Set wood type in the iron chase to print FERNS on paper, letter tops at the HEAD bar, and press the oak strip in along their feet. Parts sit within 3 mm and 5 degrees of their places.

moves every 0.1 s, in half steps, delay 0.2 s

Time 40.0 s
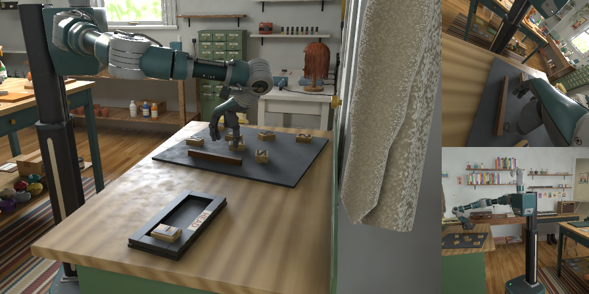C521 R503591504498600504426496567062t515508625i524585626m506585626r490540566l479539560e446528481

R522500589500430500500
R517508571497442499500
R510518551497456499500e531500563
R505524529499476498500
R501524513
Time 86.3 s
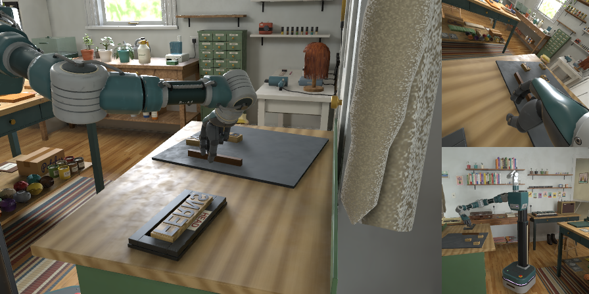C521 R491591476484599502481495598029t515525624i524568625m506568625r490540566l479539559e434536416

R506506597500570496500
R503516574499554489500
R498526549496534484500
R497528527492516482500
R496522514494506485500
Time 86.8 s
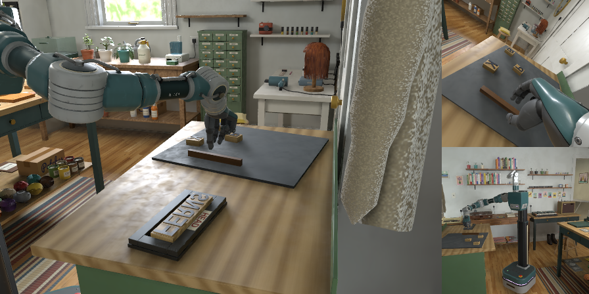C521 R493593501490599508540496591029t515525625i524569625m506569625r490540566l478539560e434536416

R496514505496502489500
hold
hold
R498500501
hold
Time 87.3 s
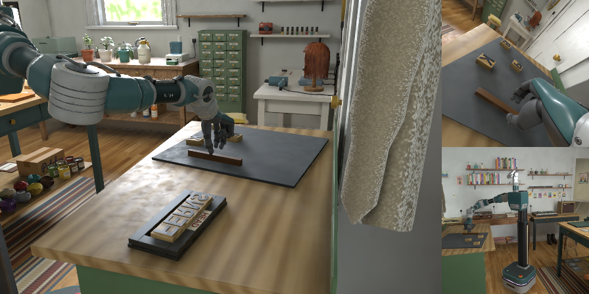C521 R493598505501600504547496588029t515525625i524569625m506569625r490540566l478539560e434537416

hold
hold
R493512504497500499500
R492524507497502499500t500504499i500498500m500498500
R492530507t500507499i500496500m500496500
R495526503t500506500i500496500m500496500
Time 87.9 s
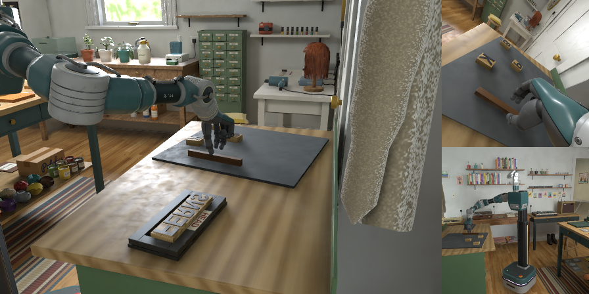C521 R493599505502600503547496588029t515525625i524569625m506569625r490540566l478539560e434537417

R496518500i500496500m500496500
R498506501499500498500t500503500i500496500m500496500
Rt500504500i500496500m500496500
Rt500504500i500496500m500496500
Rt500504500i500495500m500496500
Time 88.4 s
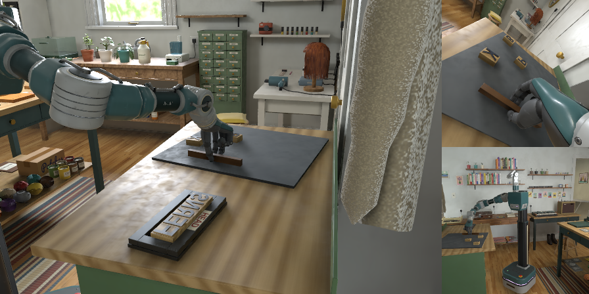C521 R493605505502600503548497588018t515531625i524564625m506564625r490540566l478539560e434539418

Rt500499500i500495500m500496500
R496496500t500504499i499499500m500499500
R496482500t501511496i499497498m500497498r500500498l501500498
R496460497500502500500t502519494i499495498m500495497r500500497
R494434485500506500500t502518494i499493497m500493497l501500497
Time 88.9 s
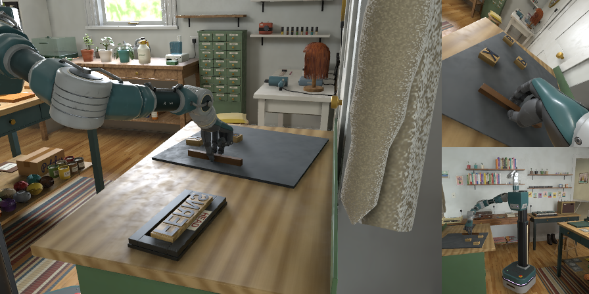C521 R493605506502600503548497588012t515532625i524559626m506559625r490540566l478539560e434539418

R488422466500516500500i499492497r500500497l501500497
R478442432500534500500t501515495i498491497m499492497r500500497
R470472402500552500500m499492496r500500497l501500498
R468494385500560500500r500500497l500500498
R467498383500562500500
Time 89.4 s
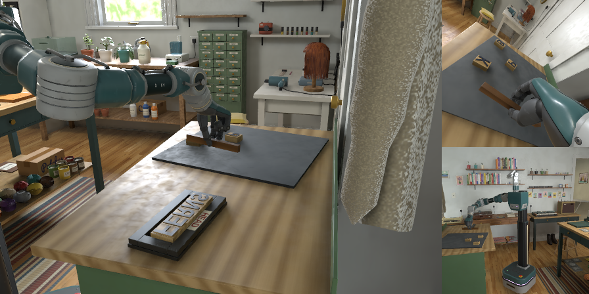C521 R491591498503600502558497581009t515536624i524560625m507560625r490540562l479539556e430532410

R466500386501562502500r500501497l500500498
R466500386501562502500
R468500385500560500500
R467500383500560500500m500493497r499501498l500501499
R467500383500560500500
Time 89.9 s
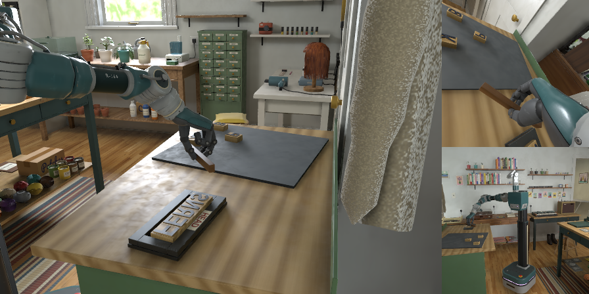C521 R482590468503600501592497539009t515536624i523560625m506560625r490540558l479539553e411520393

R468500385500560500500e442460478
R469498387500560500500r500502499l500501499
R471500395500556500500
R474512416500546500500
R482524439499534498500
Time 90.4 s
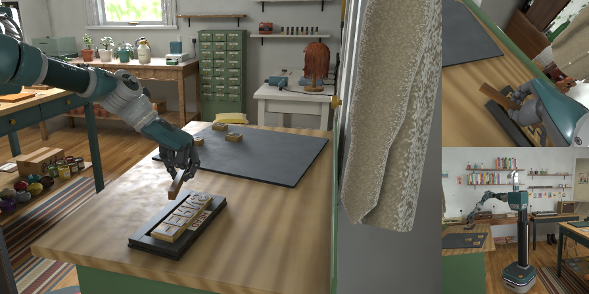C521 R474590437504600499599496486009t515536624i523560625m506560625r490542556l478540552e395508386

R489528467499520498500
R495524487
R497514499
R498508501497500499500
hold
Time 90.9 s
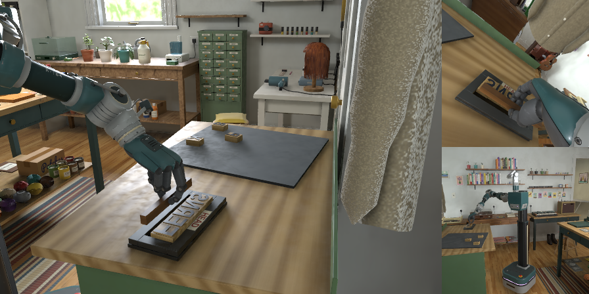C521 R470595423505600498592495460009t515536624i523560625m506560625r490543556l478541551e391506385

hold
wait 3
R499500503
hold
hold
hold
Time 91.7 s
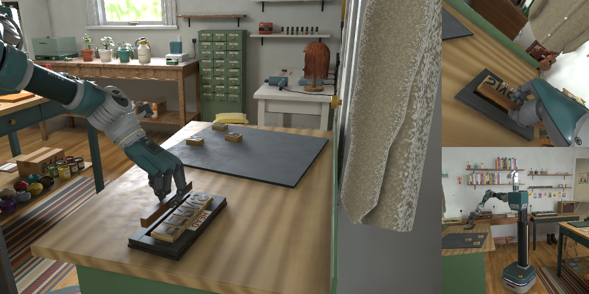C521 R470597423505600497592494460009t515536624i523560625m506560625r490543556l478541551e392506386

R492500507501498502500
R488500511502498503500
R488500511502500503500
R490500510500500504500
R492504507
R496508505
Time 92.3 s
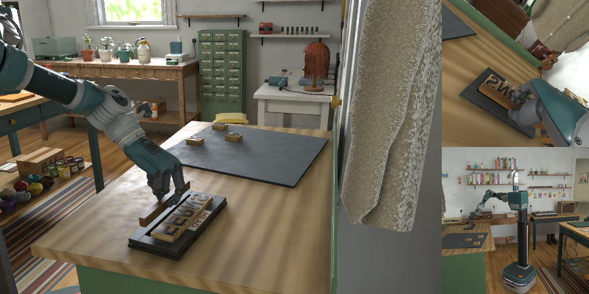C521 R469597424503600498592497461009t515536624i523560625m506560625r490543556l478541551e392506386

R499510503493500504500
R500510504487500505500
R508506502489500504500
R514502497
R513498495
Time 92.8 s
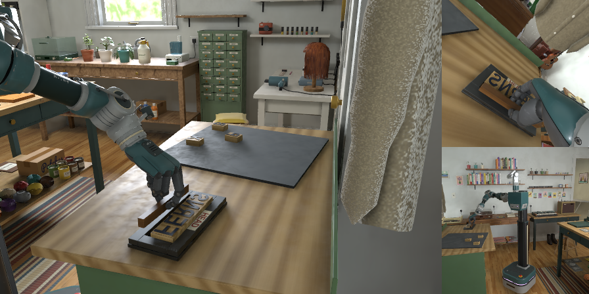C521 R468599425499600494592498461009t515536624i523560625m506560625r490543556l478541551e395509386

R509498495
R504498500494500501500
R502498503487500505500
R499498507483500507500
R499498507485500506500
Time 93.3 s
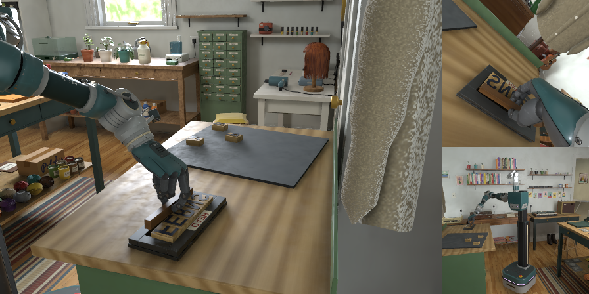C521 R471599424498599490592498461009t515536624i523560625m507560625r490543556l478541551e398510387

R500498509490500503500
R499498507
R499500507
R499500507t501512496i500494498m499494498l500501500
R498500505t500504499i500498499m500498499l500501500
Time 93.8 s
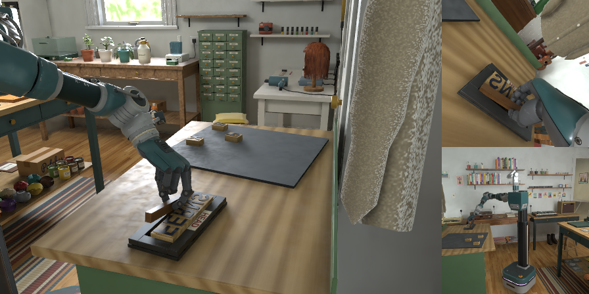C521 R472599425494598480592498461009t515536624i523560625m507560625r490543556l478541551e402514388

R497502504502500499500t500499500i500501500m500501500l500499500
R497502502510500497500t500499500i499501500l500499500
R495498498517500493500t501499500i500502500m500502500
R494496494522500490500t501498500i500503500m500503500
R493494492525500488500t501494500i500506500m500506500r500499501l501500501
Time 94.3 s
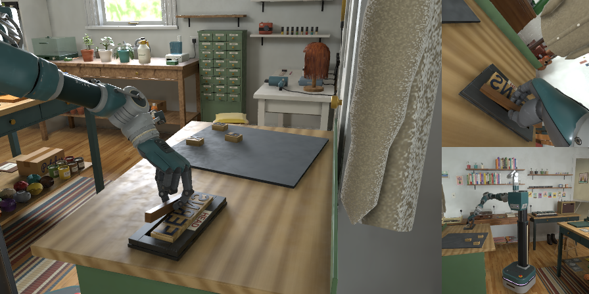C521 R472599426495598483592498461012t514533625i523560625m506561625r490543556l478541551e402514388

R494494497518500492500m500504500r500499502l501498503
Ri500503500r500498506l501499505
Rr500499504
Rr500497504l501500502
Rr500498503l500500502
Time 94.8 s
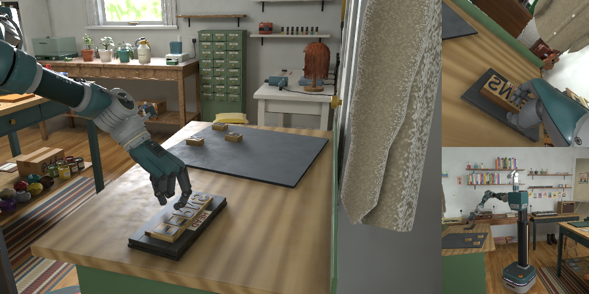C521 R471599425502600498592498461024t515528625i523566625m506566625r490542558l478539554e395508386

R494500501501500497500r500499503
R486500503r500500502l500500502
R478500506499502498500r500500502
R474502507r500500502l501500502
R481508506500500500500r500501501
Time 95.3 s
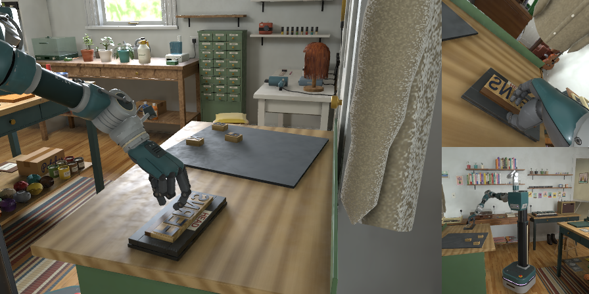C521 R470599426503600499592497461024t515527625i523566625m506566625r490539564l478539557e395508386

R490510503r500501501
R497510502
R499508503
R498508501
Ri501501501m500501501
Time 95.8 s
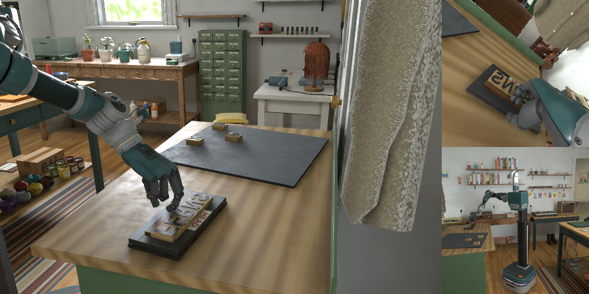C521 R467601426503600498592497460024t515527625i523566625m506566625r490540566l479539559e394508386

R497508502
Rm500502501
Rm500502501
hold
R497506504t500498500i501505501m500505501
R497492502t500492500i501512501m500512501
R496470500t500498500i501507501m500507501
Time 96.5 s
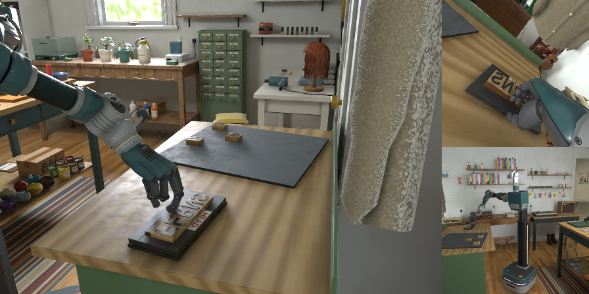C521 R467601426504600498592496460023t515527625i524565625m506565625r490540566l479539559e395508386

R493438492t500494500i500508500m500508500
R487414480t500491500i499507500m500507500e439462489
R476408461t500485500i499512500m500512500
R468418447t500482500i500515500m500514500
R470432446t500482499i500516499m500516499
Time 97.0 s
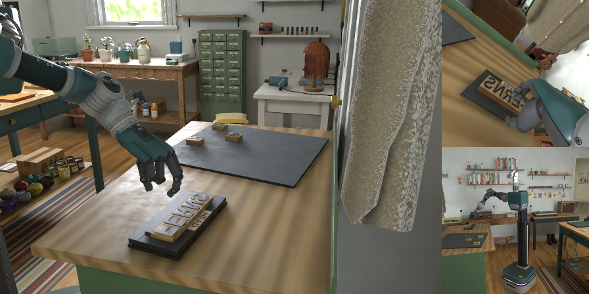C521 R466588423503600498592497460046t515518625i524578626m506579626r490540566l479539559e387503385

R474446453t500483499i500517499m500517499
R481462467t500484498m500516499
R488474479m500511500
R494486490i500505499
hold
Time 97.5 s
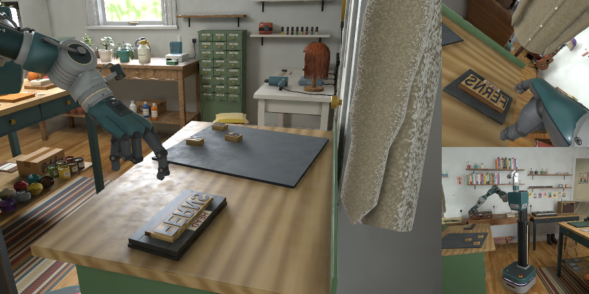C521 R459573411503600499592497460096t515491623i524602625m506603625r490540566l479539559e369490386

hold
hold
hold
hold
R499500503
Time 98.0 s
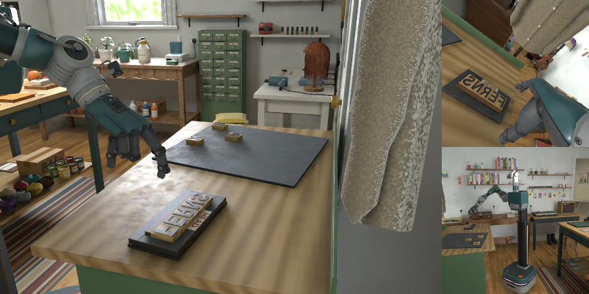C521 R459572410503600499592497460096t515488623i524606624m506607625r490540566l479539559e367489386

hold
R499500503
R499500503
hold
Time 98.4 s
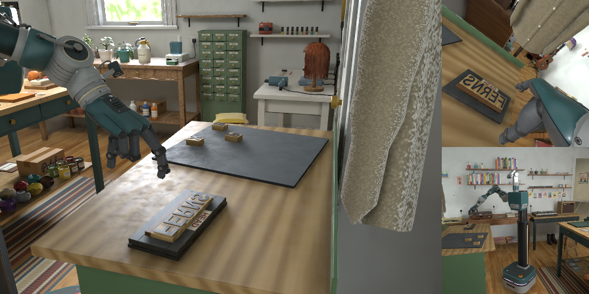C521 R459572410503600499592497460096t515488623i524606624m506607625r490540566l479539559e367489386

hold
hold
hold
hold
hold
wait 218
done
